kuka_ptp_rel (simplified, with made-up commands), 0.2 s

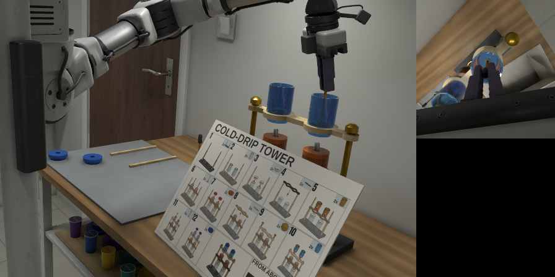R joints -11 109 76 82 81 94 146, 736 -327 378, 18 -16 -97, -64 -77 0, 10. Torso joints 681. Base. Camera -218 -710 548, 77 56 -30, 60 -79 8

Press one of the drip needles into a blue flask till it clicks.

GRIP(0.0)
